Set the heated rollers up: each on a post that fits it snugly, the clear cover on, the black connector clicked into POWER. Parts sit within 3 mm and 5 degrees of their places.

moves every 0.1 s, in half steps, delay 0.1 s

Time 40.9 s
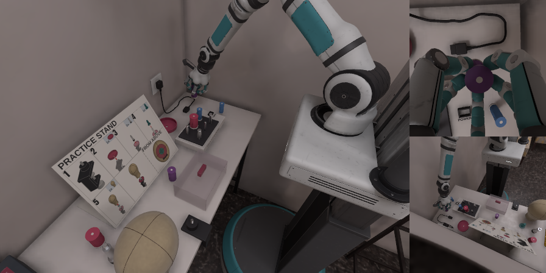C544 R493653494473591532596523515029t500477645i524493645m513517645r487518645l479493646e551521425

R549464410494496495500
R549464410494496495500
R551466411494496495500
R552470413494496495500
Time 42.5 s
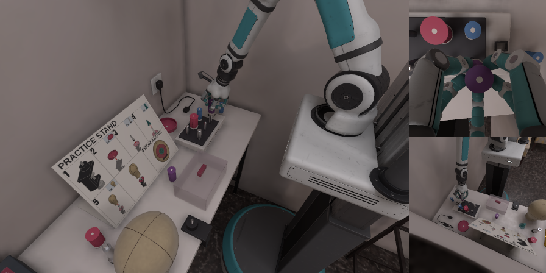C544 R513650458477594524596519519029t500477645i524493646m513518645r487518645l479493646e561501408

R504504499
R504508499t500505498i492502497m495494497r504493497l511505494
R503510500500500500500
R502508499
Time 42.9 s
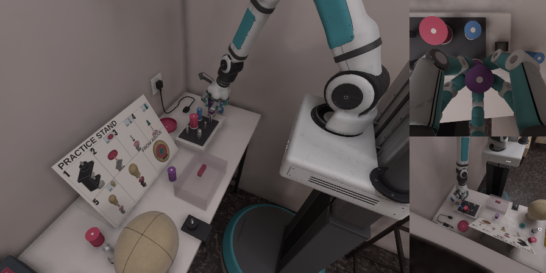C544 R513651458476594524596520519030t500476645i524493646m513518646r487519645l479493646e560501409

R502508499m494493496r504492496
R503510500
R503510500
R504512499i490502496l512505494
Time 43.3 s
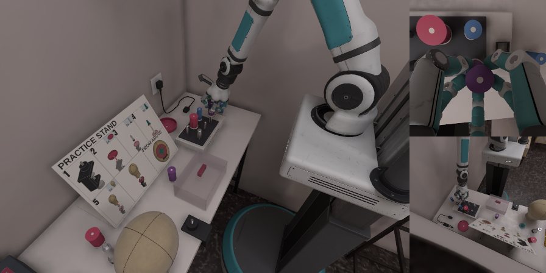C544 R513653458476594525596519519029t500477645i524493646m513518646r487519645l479493646e559503410

R502516499500500500500t500506497i489503495m492491495r505490495l513506493
R500496500t500508497i487504494m491490494r506489494l515507492
hold
Ri487503494
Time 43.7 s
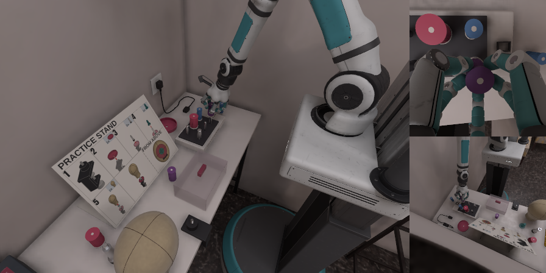C544 R513653458476594525596519519029t500477645i524493646m513518646r488518645l480493646e558503410

Rm491490493
hold
hold
R503490500t500504498i492501497m494494497r503493497l510506495
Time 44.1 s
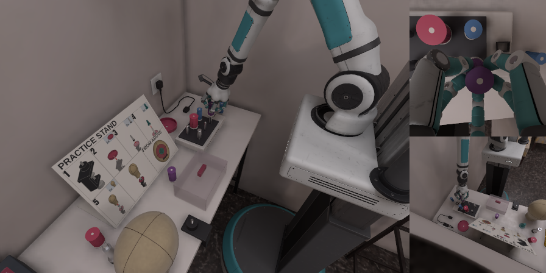C544 R513653458476594525596519519028t500477646i524493646m513518646r488518645l480493646e559503410

R503482500
R504486499m494494496
R503494498500500500500r504493496
hold
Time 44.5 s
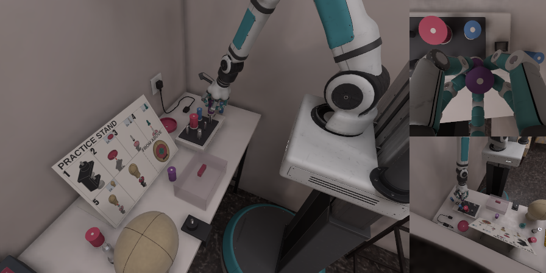C544 R513651458476594525596520519029t500477646i524493646m513518646r487518645l479493646e560501409

hold
hold
R500502500499500498500
R499504498498500497500
R499504498496500495500
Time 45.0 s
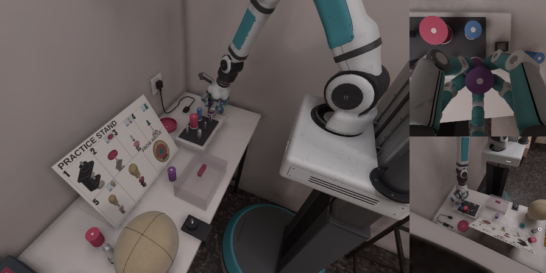C544 R513651457476594524596519519029t500477646i524493646m513518646r487518645l479493646e560501409

R500504500498500494500
R500506500
R502510499
R503510500
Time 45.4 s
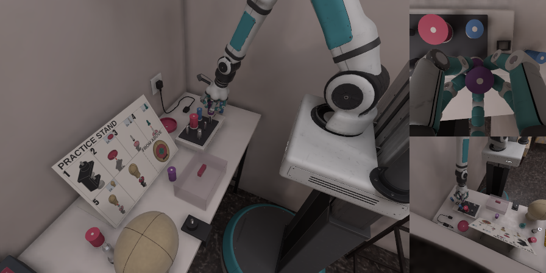C544 R512653457479595522597516519029t500477646i524493646m513518646r487518645l479493646e558503410

R503508500
R502508499
R502510499
R503510500
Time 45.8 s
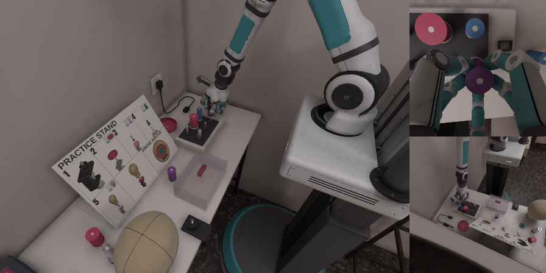C544 R512655457479595522597516519029t500477646i524493646m513518646r488518645l479493646e557504411

R503510500
R502510499
R502510499
R502508499
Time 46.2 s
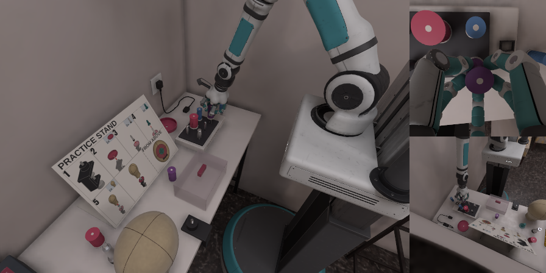C544 R512657457479595522597516519029t500477646i524493646m513518646r488518645l479493646e556506412

R502508499
R502510499
R502510499
R502510499500500500500
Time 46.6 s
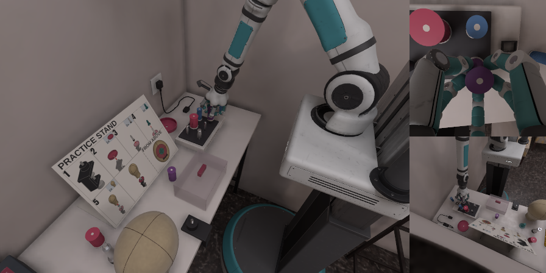C544 R512660457479595522597517519029t500477646i524493646m513518646r488518645l479493646e555507413

R503510500
R502510499
R502508499
R502508499501500502500t501505498i491501496m494495497r503492496l511507494
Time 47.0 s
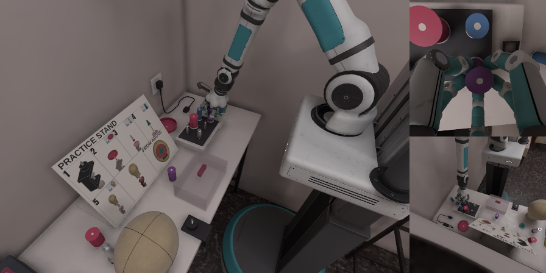C544 R512663457479595522597517519029t500477646i524493646m513518646r488518645l479493646e554509415

R502510499
R502512499
R502510499
R502508499
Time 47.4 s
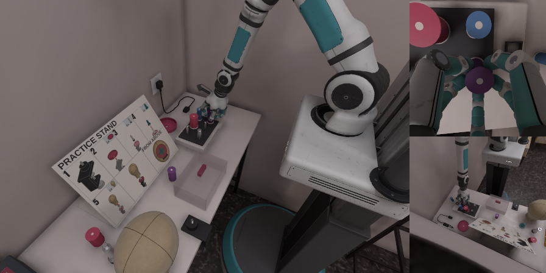C544 R512665457478595522597517519029t500477646i524493646m513518646r487518645l479494646e553511416

R502508499502500499500
R502506499
hold
Rt501506497i490501495m493493496r504491495l512507493
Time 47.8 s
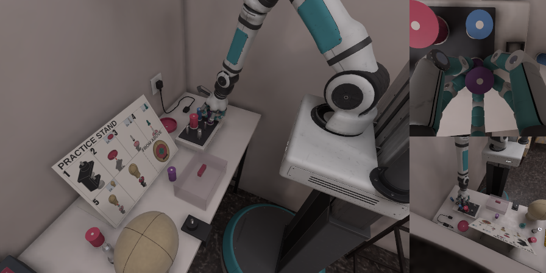C544 R512667457479595522597517520029t500477646i524493646m513518646r487518645l479494646e552512417

Rt501507496i488502494m492492495r505490494l514507492
Rt501506497i491502496m493494496r504492496l511506494
R502500499t500502499i497501499m498498499r501497499l504502498
R502498499t500499500i500500501m500501500r500500501l499500500
Ri501500500m500501500r499501500
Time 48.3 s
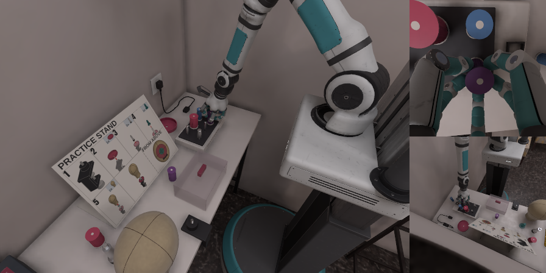C544 R512667457479595522597517520029t500477645i524493646m513518646r488518645l479493646e552512417

Rt500499500i501499500m500501500l499500500
R502498499t500499500m501501500r499501499l499500500
R502494499t500497500i503499500m502502500r498502500l497499500
R502486499t500493501i506498500m505506500r495506501l491497500
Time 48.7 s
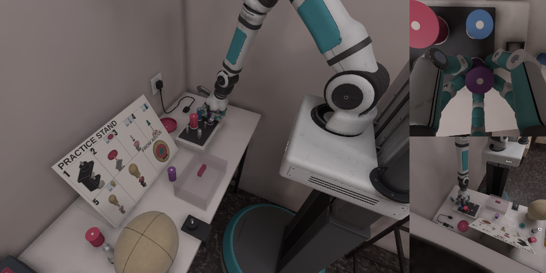C544 R512667457479595522597517520033t500475646i526493646m514520646r487520645l477493646e552512417

R502478499t500490501i509496500m506509500r493509501l489496500
R503476500t500491500i508497500m506508500r494508501l490497500
R505478504500502500500t500494500l494498500
R506480505498504501500r498503500
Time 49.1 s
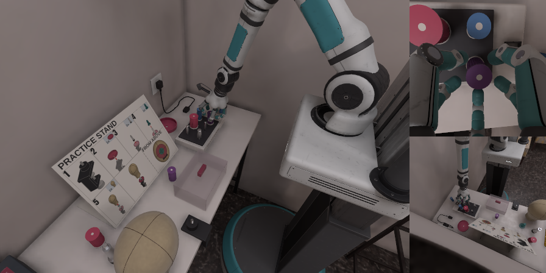C544 R512664457479595522597517520049t500467646i532490646m519526646r481526646l469490646e553509415

R506480508
R506482508501502502500r499501500
R508482507501504502500
R508480507500504500500
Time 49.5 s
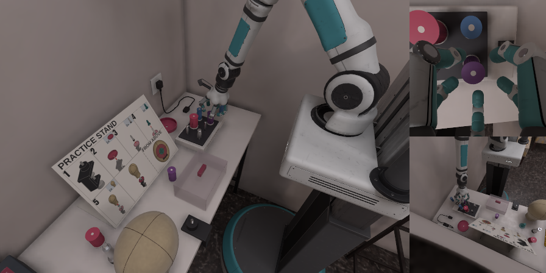C544 R513659459479595523597518517058t500463646i536489646m522530646r479530646l465489646e556507414

R506480508500504500500
R517482525501512502500
R534482552502524506500
R544488567503532508500
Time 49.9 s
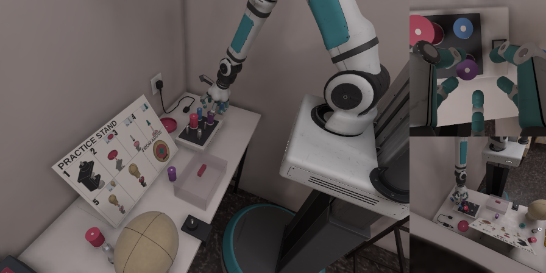C544 R514656460479595523597518514058t500462646i536489646m522530646r478530646l465489646e559505413

R546498570503536510500
R546510570503534510500
R545516572503534510500
R540526565503530510500
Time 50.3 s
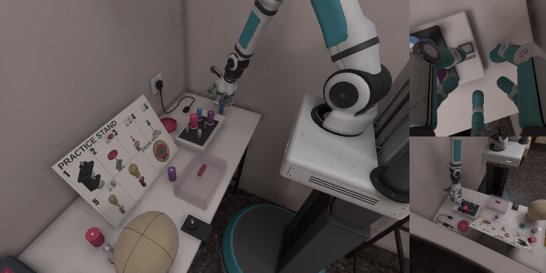C544 R523654475479593530596525491058t500462646i536489646m522530646r478530646l465489646e564506419

R532534556503524508500
R523536537502516506500
R511532522502508503500
R504522509
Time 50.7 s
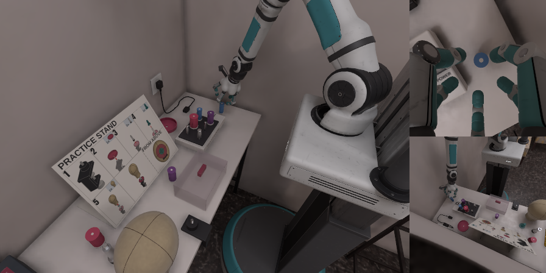C544 R530662489480591536590531471058t500462646i536489646m522530646r478530646l465489646e565513427

hold
hold
hold
R502502499i500499500m500501500
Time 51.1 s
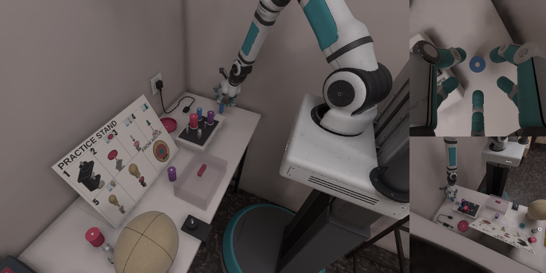C544 R531665490480591537590532470058t500462646i536489646m522530646r478530646l465489646e564516429

R498518501t500503500i497500500m498498500r501497500l503501500
R496534505t500505500i496501500m498497500r502497500l504501500
R495542506r502497500l504501500
R498542507t500504500i496501500m498497500r502497500l504501500
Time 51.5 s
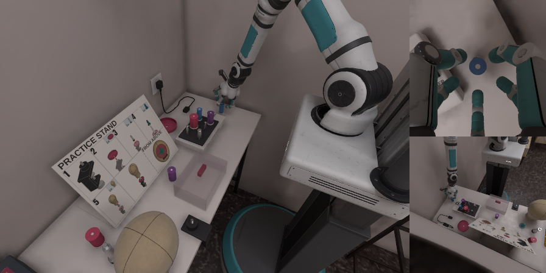C544 R530668491480591537590532470056t500464646i535489646m521529646r479529646l466489646e563519432

R499534506501500502500t500504500i496501500m498497500r502497500l504501500
R500524503t500504500i496501500r502497500l504501500
R500512500t500504500i496502500m498497500r502497500l504501500
Rt500504500i496502500m498497500r502497500l504501500
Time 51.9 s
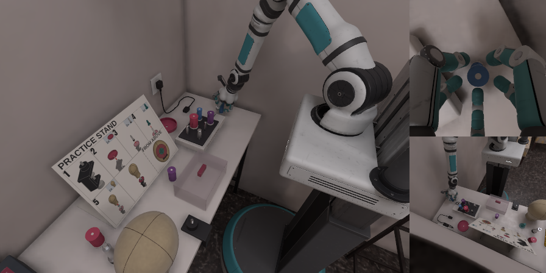C544 R529677493479591537590532470045t500470646i529490646m519525646r482525646l471491646e561526435

Rt500504500i496501500m498497500r502497500l504502500
Rt500504500i496501500m498497500r502497500l504502500
Rt500504500i496501500m498497500r502497500l504502500
Rt500504500i496501500m498497500r502497500l504501500
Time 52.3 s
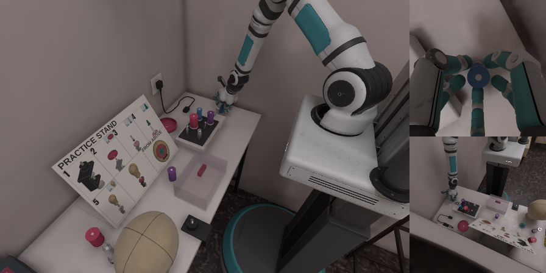C544 R529677493479591537590532470038t500475646i525492646m517522646r484522646l475492646e561526436

Rt500504500i496501500m498497500r503497500l505501500
Rt500504500i496502500m497497500r503497500l505501500
Rt500505500i496502500m497497500r503497500l505501500
Rt500503500i495502500m497497500r499500500l505502500
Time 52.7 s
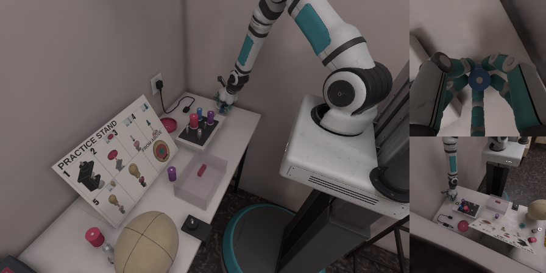C544 R529677493479591537590532470028t500480647i521493647m514519646r487519646l481494647e561526436

Rt500502499i497501499m499498499r502497499l503501499
Rt500506497i491503495m495493496r505492496l508503495
Rt500509494i486504491m492489492r509487492l514505491
R500494500t500510494i485504491m491488492r509487492l515505491
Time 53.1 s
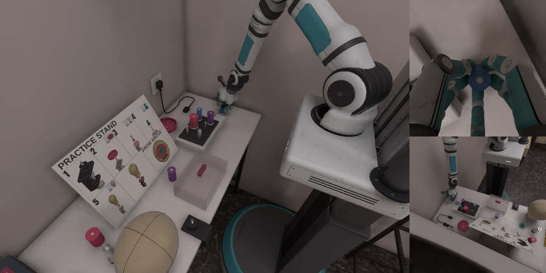C544 R529677492479591537590532470026t500482647i519494647m513518646r487518647l483494647e561526436

R500472500i487504493
R499444496t500508496
R498416487497498500500r509487492
R491400479496496498500
